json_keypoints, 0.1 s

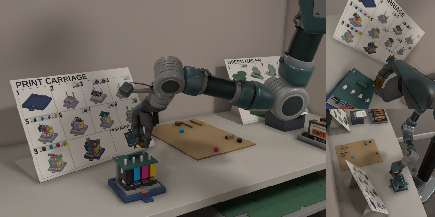R 477 -63 119, 0 -1 -100, 83 -56 1, 15, tips 16 31 124, 23 62 125, 6 59 125, -10 42 56, -22 42 51. Base. Camera 53 692 445, 42 -87 -26, -90 -44 1
{"arm": {"points": [476.1, -61.5, 238.7, 462.0, -53.1, 118.6, 491.0, -72.6, 118.9], "thumb": [15.7, 30.6, 123.9], "index": [23.4, 61.8, 124.9], "middle": [6.0, 59.5, 125.2], "ring": [-10.4, 42.2, 55.8], "little": [-22.1, 42.1, 51.0]}, "base": [0.0, 0.0, 0.000]}

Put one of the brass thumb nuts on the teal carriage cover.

{"arm": {"points": [475.5, -61.8, 236.9, 467.5, -57.1, 116.8, 484.2, -68.3, 117.0], "thumb": [16.8, 48.9, 117.8], "index": [21.6, 51.8, 121.4], "middle": [5.7, 49.4, 120.4], "ring": [-10.6, 42.5, 55.6], "little": [-21.5, 41.4, 51.2]}, "base": [-0.1, -0.1, 0.000]}
